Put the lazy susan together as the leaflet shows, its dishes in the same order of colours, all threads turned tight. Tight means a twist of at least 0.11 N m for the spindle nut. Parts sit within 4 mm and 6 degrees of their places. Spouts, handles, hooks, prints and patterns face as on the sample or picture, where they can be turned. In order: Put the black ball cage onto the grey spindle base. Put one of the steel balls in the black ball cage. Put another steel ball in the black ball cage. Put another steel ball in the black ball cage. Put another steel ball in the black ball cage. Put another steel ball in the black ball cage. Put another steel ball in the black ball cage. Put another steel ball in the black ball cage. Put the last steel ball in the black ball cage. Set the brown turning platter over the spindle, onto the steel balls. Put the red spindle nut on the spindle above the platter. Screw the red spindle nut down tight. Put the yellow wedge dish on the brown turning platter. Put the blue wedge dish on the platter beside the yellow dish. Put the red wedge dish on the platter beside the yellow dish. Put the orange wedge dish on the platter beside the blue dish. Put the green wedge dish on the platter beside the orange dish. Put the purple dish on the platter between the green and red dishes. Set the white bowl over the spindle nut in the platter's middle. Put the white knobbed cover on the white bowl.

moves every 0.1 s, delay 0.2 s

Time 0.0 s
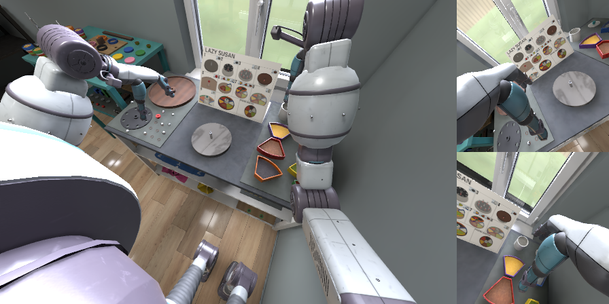C559 R557583371500600500549500587119t521486652i530630654m506630655e562615275 L432596361500600500450500413119t521513652i530370654m506370654e355606271 E530559

hold
B500501500
B500503500
B500506500
B499509500
B499512500
B499514500
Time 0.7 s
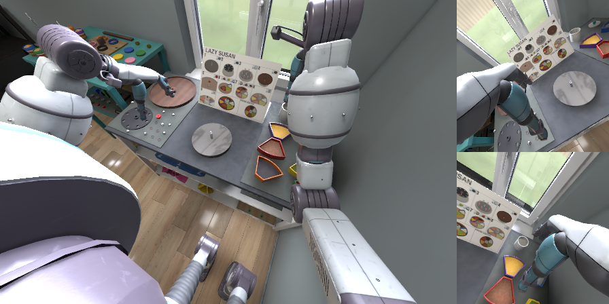C559 R557583371500600501549500587119t521486652i530630654m506630655e562615276 L432596361500600500450500413119t521513652i530370654m506370654e355606271 E530559

B499517500
B499520500
B499523500
B499525500
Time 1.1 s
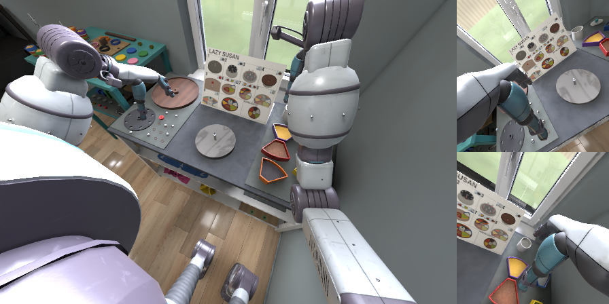C559 R557583371500600501549500587119t521486652i530630654m506630655e562615276 L432596361500600500450500413119t521513652i530370654m506370654e355606271 E530559

B498527500
B498529500
B498532500
B498534500
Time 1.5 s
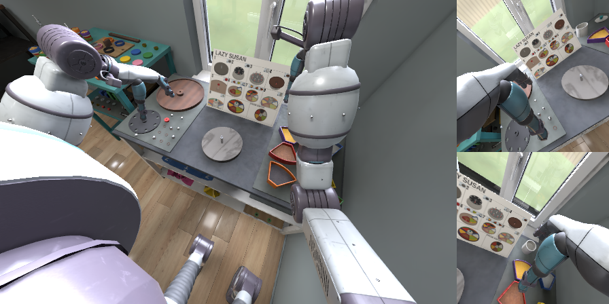C559 R557583371500600501549500587119t521486652i530630654m506630655e562615275 L432596361500600500450500413119t521513652i530370654m506370654e355606271 E530559

B498535500
B498536500
B498538500
B498539500
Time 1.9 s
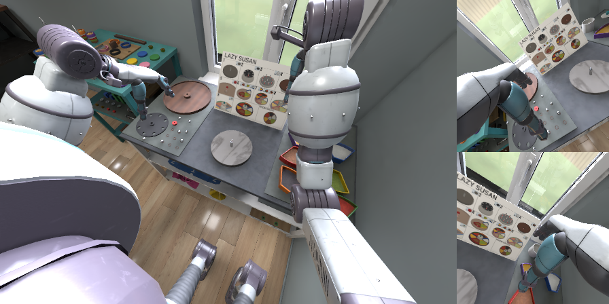C559 R557583371500600501549500587119t521486652i530630654m506630655e562615275 L432596361500600500450500413119t521513652i530370654m506370654e355606271 E530559

B498540500
B498541500
B498541500
B498541500
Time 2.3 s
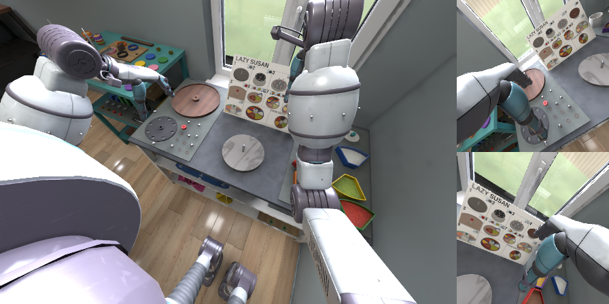C559 R557583371500600501549500587119t521486652i530630654m506630655e562615275 L432596361500600500450500413119t521513652i530370654m506370654e355606271 E530559

B497542500
B497542500
B498541500
B498540500
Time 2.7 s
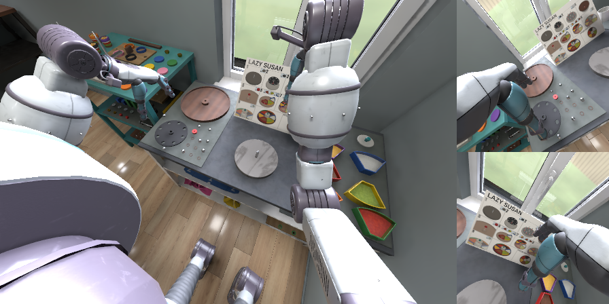C559 R557583371500600501549500587119t521486652i530630654m506630655e562615275 L432596361500600500450500413119t521513652i530370654m506370654e355606271 E530559

B498540500
B498539500
B498537500
B498536500
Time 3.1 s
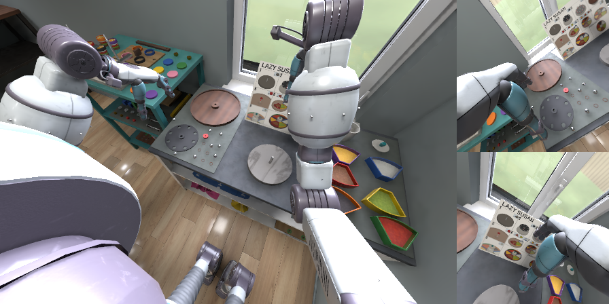C559 R557583371500600500549500587119t521486652i530630654m506630655e562615275 L432596361500600500450500413119t521513652i530370654m506370654e355606271 E530559

B498535500
B498533500
B498531500
B498529500
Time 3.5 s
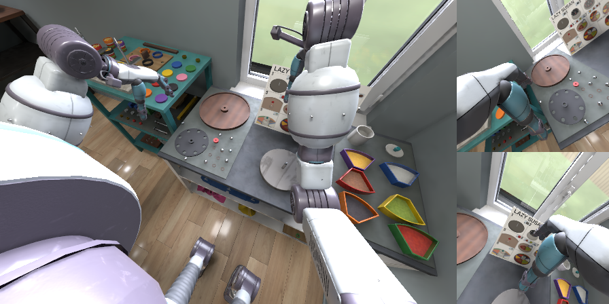C559 R557583371500600501549500587119t521486652i530630654m506630655e562615275 L432596361500600500450500413119t521513652i530370654m506370654e355606271 E530559

B498526500
B499524500
B499522500
B499519500
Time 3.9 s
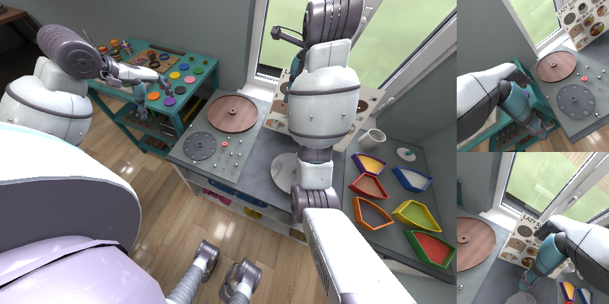C559 R557583371500600500549500587119t521486652i530630654m506630655e562615275 L432596361500600500450500413119t521513652i530370654m506370654e356606271 E530559

B499516500
B499514500
B499511500
B500508500
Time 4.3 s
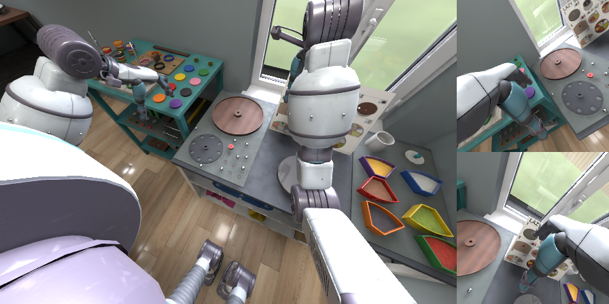C559 R557583371500600500549500587119t521486652i530630654m506630655e563615275 L432596361500600500450500413119t521513652i530370654m506370654e356606270 E530559

B500505500
hold
hold
hold
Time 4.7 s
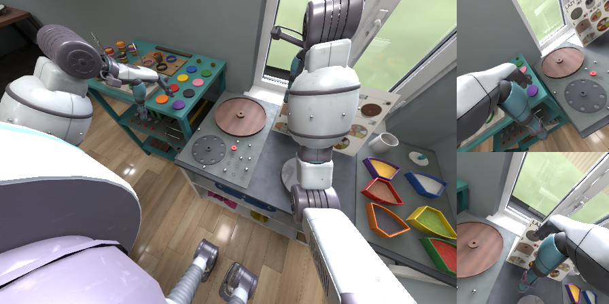C559 R557583371500600500549500587119t521486652i530630654m506630655e562615275 L432596361500600500450500413119t521513652i530370654m506370654e356606271 E530559

E492500
E470498
E437496
E403494
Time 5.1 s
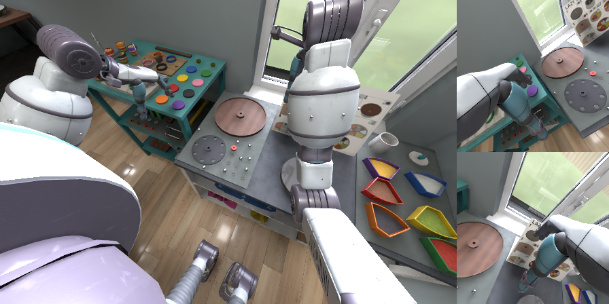C559 R556583371500600501548500587119t521486652i530630654m506630655e562615276 L432596361500600500451500413119t521513652i530370654m506370654e355606270 E530559

E377493
E365492
E369492
E389493
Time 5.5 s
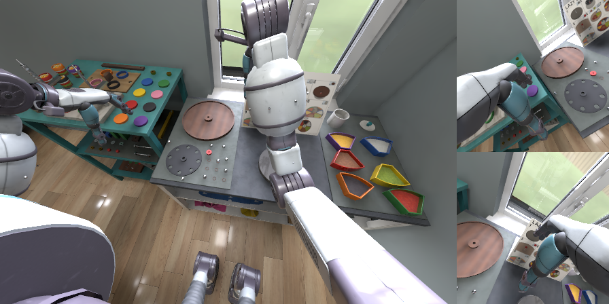C558 R509584381500600500518500598119t521486652i530630654m506630655e545615293 L394596332500600500482500402119t521513652i530370654m506370654e351607221 E511558

E422496
hold
hold
hold
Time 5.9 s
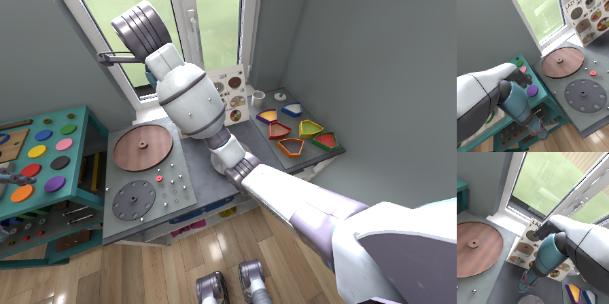C556 R437584367499600500469500595119t521486652i530630654m506630655e511616307 L360597269500600500531500405119t521513652i530370654m506370654e375607152 E482557

hold
hold
hold
hold
Lm500501500
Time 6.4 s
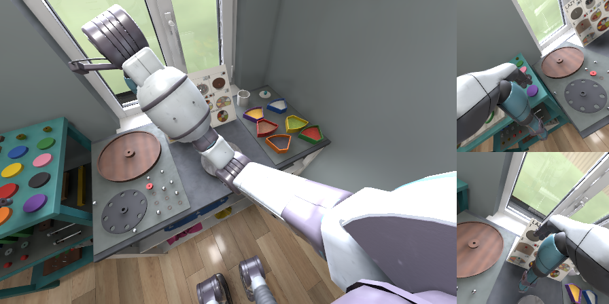C556 R428584363499600500462500593119t521486652i530630654m506630655e506616308 L358597260500600500537500407119t521513652i530370654m506370654e380607143 E478556

Li497500500m500518500
Li495500500m500550485
Li493500499m502567457
Li494500499m503555442
Lm503527454
hold
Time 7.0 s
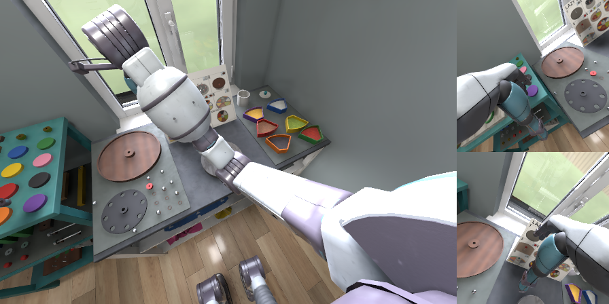C556 R428584363499600500462500593119t521486652i530630654m506630655e506616308 L358597260500600500537500407098t521514652i525371653m506419640e380607143 E478556

hold
Lm500500498
hold
hold
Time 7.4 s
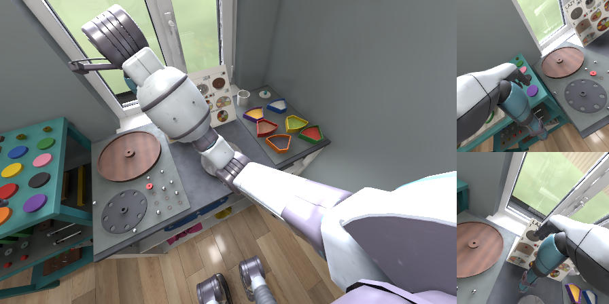C556 R428584363499600500462500593119t521486652i530630654m506630655e506616308 L358597260500600500537500407085t521514652i521371653m509446593e380607143 E478556

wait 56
R505498503 L502496502t500499500i500505501
R511497507e503500501 L506494505t500496501i500511502
R523496514e503503498 L515500512t500493502i500514502
R533497520e504506496 L524511518t500491501i500513501
R541498524e512506502 L531522524t500489500i500512500
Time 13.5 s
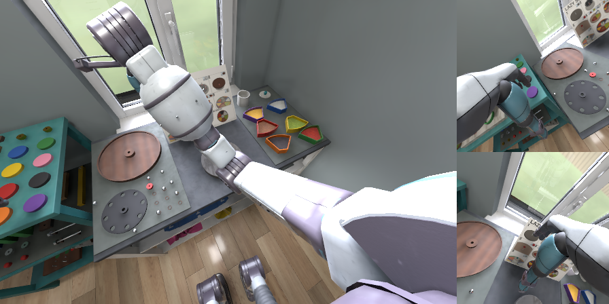C556 R431583365499600500462500593119t521486652i530630654m506630655e507616308 L359596262500600501537501407079t522512652i521378654m509445593e379607144 E478556

R546498527e525503512 L534529527t500489500i500511500
R548499529e545498526 L536533528t500490499i500511494
R548499530e562493535 L536535527t500490500i501511489
R548499529e572488537 L533538525500500500500t500490499i502510484
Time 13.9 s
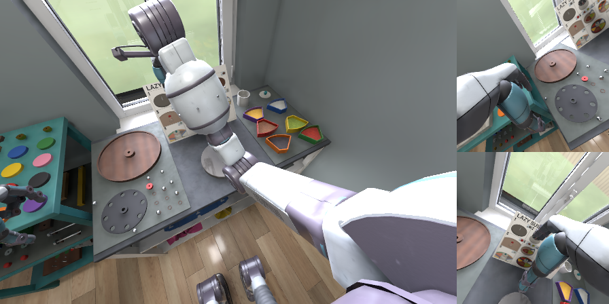C556 R449582375499600500462500593119t521486652i530630654m506630655e512618309 L372605272500600500537500407059t522499653i521394654m509445593e378608148 E478556

R549500528e575485534 L530542523t500490494i503509486
R548500528e567486525 L525546519t501489486i501503492
R548500528e551491513 L520550515t502489481i501503496
R547499528 L515553510t502491486i501503499
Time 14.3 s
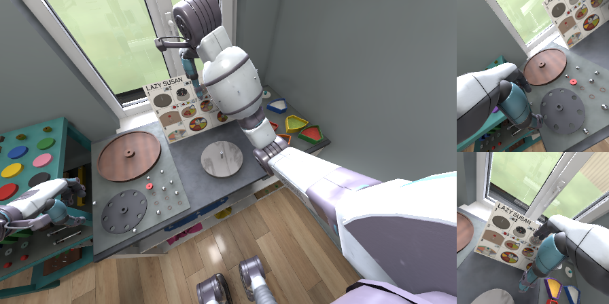C556 R468582387500600501462500593119t521486652i530630654m506630655e540614324 L385622282500600500537500407038t522485650i524408637m509445593e380613153 E478556

R547501528 L511554507t501496492
R547501528 L506548503t500497498i500502500
R548501528 L503538501t500498499
R548501528 L501526500t500497500
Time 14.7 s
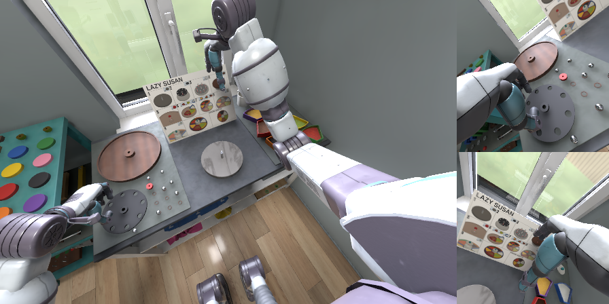C556 R488582399499600500462500593119t521486652i530630654m506630655e558611327 L391643286500600500537500407026t524475633i525411635m509445593e390621153 E478556

R547501528 L500516500t500500501i500502499
R547501528 L500508500t500499500i500499500
R547501528 L500503500i500499500
R547501528
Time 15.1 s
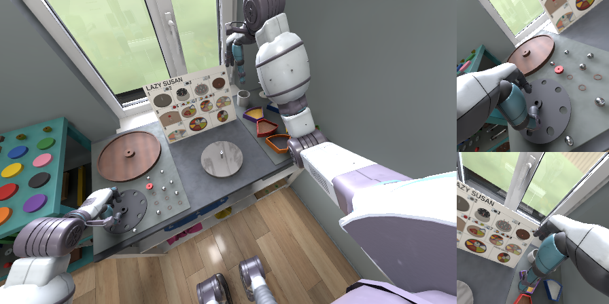C556 R508583411499600500462500593119t521486652i530630654m506630655e570609328 L391653287500600500537500407024t524473634i525412635m509445593e395624150 E478556

R547501528
R544501526
R538502523
R527502516
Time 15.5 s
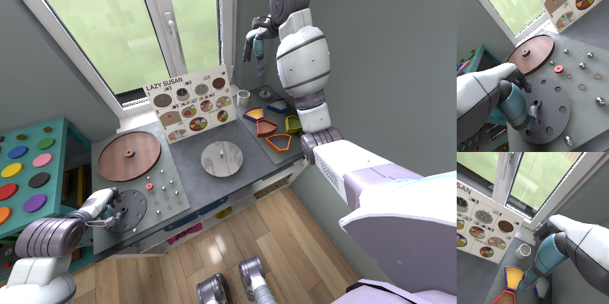C556 R527583423499600500462500593119t521486652i530630654m506630655e581605328 L391653287500600500537500407024t524472633i525411635m509445593e396624150 E478556

R517502510
R508501504
R502501501500500499500
hold
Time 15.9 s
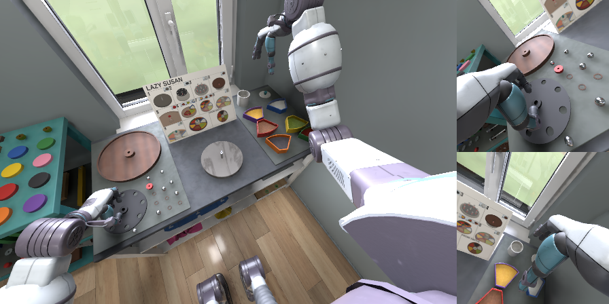C556 R538584429499600500462500593119t521486652i530630654m506630655e586603329 L391653287500600500537500407024t524472633i525411635m509445593e396624150 E478556

hold
hold
hold
L499504501
L498509502499500501500
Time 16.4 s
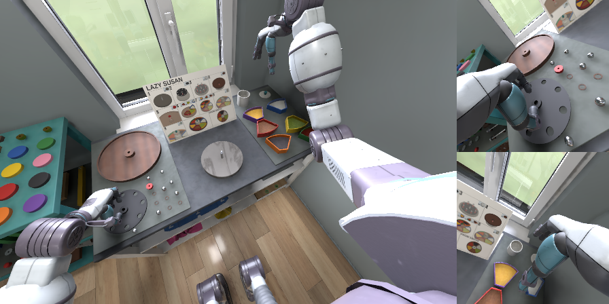C556 R538584429500600500462500593119t521486652i530630654m506630655e587602329 L391653287500600500537500407024t524472633i525411635m509445593e396624150 E478556

L498514501
L498515501t500498500i500502500
L499513500t500495500i500505500
R500500500 L500509500
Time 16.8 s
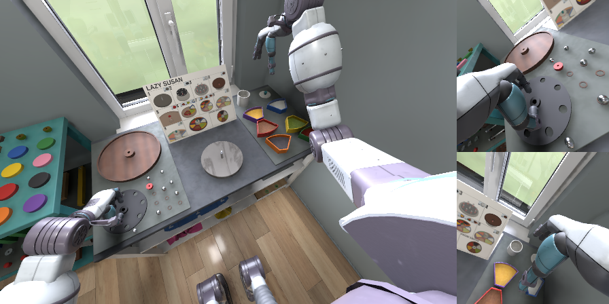C556 R538584429500600500462500593119t521486652i530630654m506630655e587602329 L391658287499600499537499407024t524472633i525411635m509445593e396624150 E478556

L500506499i501505500
L500502500t500498500i501505500
Lt500503500
Lt500504500i500504501
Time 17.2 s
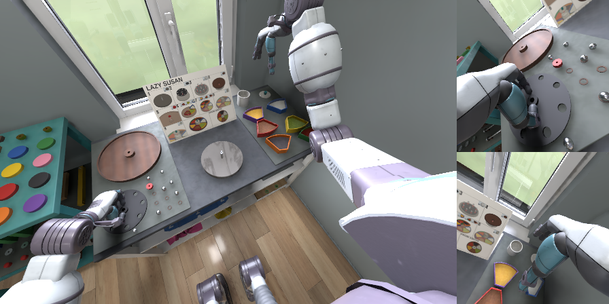C556 R538584429500600500462500593119t521486652i530630654m506630655e587603329 L390661287499600500537500407017t524468633i526416635m509445593e398625150 E478556

Li500504501
Li500504501
Li500504501
Li501505500
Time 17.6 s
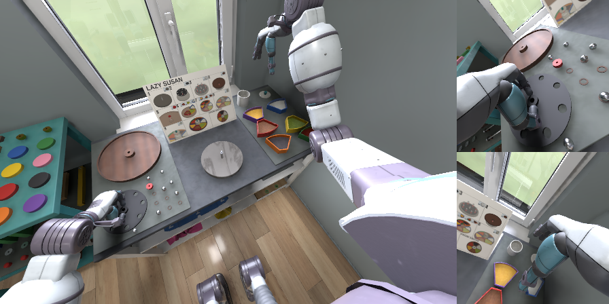C556 R538584429500600500462500593119t521486652i530630654m506630655e587603329 L390660287499600500537500407017t524471633i526422635m509445593e398625150 E478556

Li501505500
Lt500497499i500501499
Lt501491497i501505497m500500497
Lt501486496i502509495m500501496
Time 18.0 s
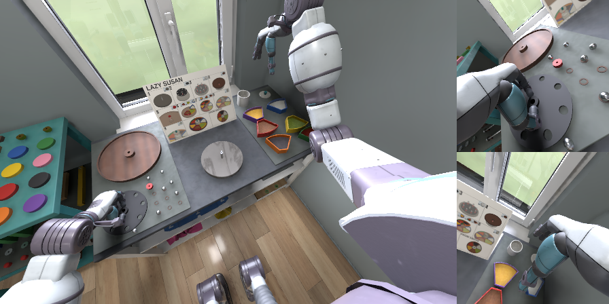C556 R538584429500600500462500593119t521486652i530630654m506630655e587603329 L390661287499600500537500407016t524472633i527426635m509445593e398625150 E478556

Lt501486496i502512494
Li502514493m500500496
L500501500t500490495m500500496
L500495500m500500496
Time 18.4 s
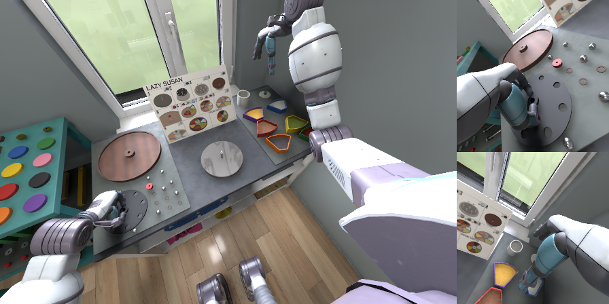C556 R538584429500600500462500593119t521486652i530630654m506630655e587603329 L391660287499600500537500407011t525467634i527424635m509446589e398625150 E478556

L500488500m500500496
L500479501
L504474502i503515492m500500496
L516474509
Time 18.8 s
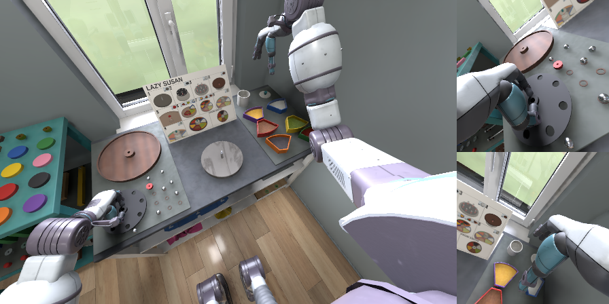C556 R538584429500600500462500593119t521486652i530630654m506630655e587603329 L391657287499600499537500407011t525466634i526424636m509446584e397625150 E478556

L529478516m500500497
L540483522
L547486526m500499498
L550488527
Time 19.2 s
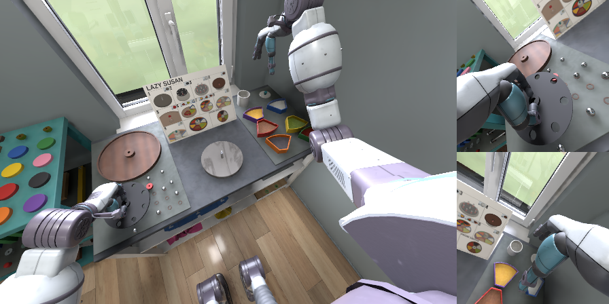C556 R538584429500600500462500593119t521486652i530630654m506630655e587602329 L399648291499600500537500407010t526466634i526424636m509446581e396627156 E478556

L551489527
L551491527
L552492527
L551492527
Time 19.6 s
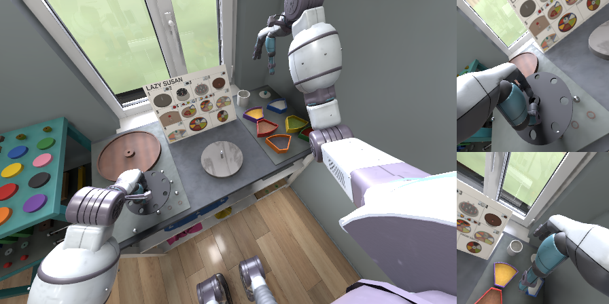C556 R538584429500600500462500593119t521486652i530630654m506630655e587602329 L419643302499600500537500407011t526466634i526424636m509445579e403637175 E478556

L551493527
L551493527
L551494527e531509543
L551494527e531506542
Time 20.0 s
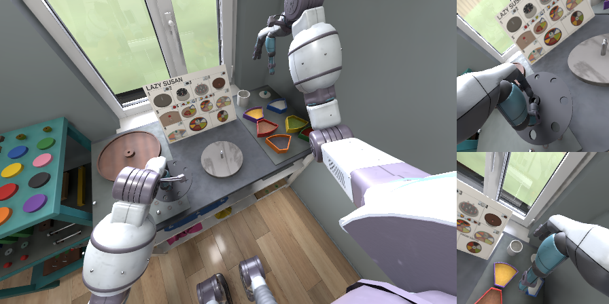C556 R538584429500600500462500593119t521486652i530630654m506630655e587602329 L441640314499600499538500407011t526466634i526424636m509445579e415645195 E478556

L550495526e520502542
L544497523e508498539
L535499519e507497530
L523501513e510499517
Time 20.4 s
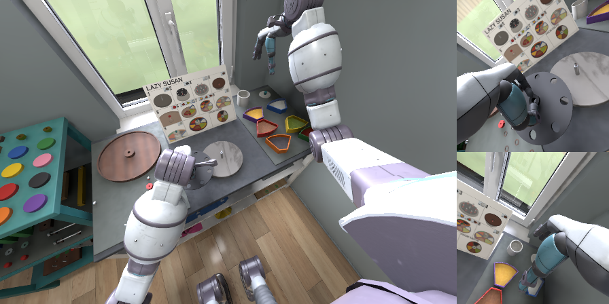C556 R538584429500600500462500593119t521486652i530630654m506630655e587603329 L461638325499600499538500407011t526466634i526424636m509445579e427647213 E478556

L514502507e508501507
L506502503
L502502501
hold
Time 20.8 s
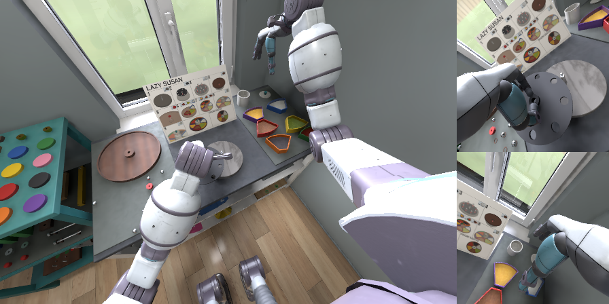C556 R538584429500600500462500593119t521486652i530630654m506630655e587603329 L470639330499600499537499407011t526466634i526424636m509445579e430646222 E478556

hold
L500499500501500500500t498491495m500499499
hold
hold
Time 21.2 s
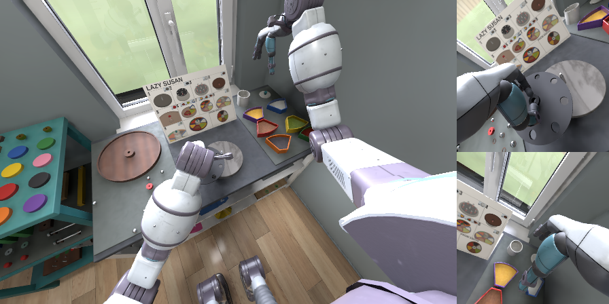C556 R538584429500600500462500593119t521486652i530630654m506630655e587603329 L471639330500600499537500407011t526466634i526424636m509445579e431647222 E478556

L503500504499501500500
L508499509498502500500
L517499519497504500500
L524498527496506500500
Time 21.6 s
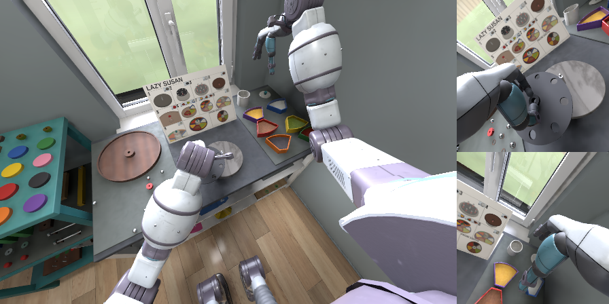C556 R538584429500600500462500593119t521486652i530630654m506630655e587603329 L472639331500600499537499407011t525466634i526424636m509444578e431647223 E478556

L529498532495507501500
L530498533494507500500
L525498527495506500500e514489534
L518498519497505500500e508492524
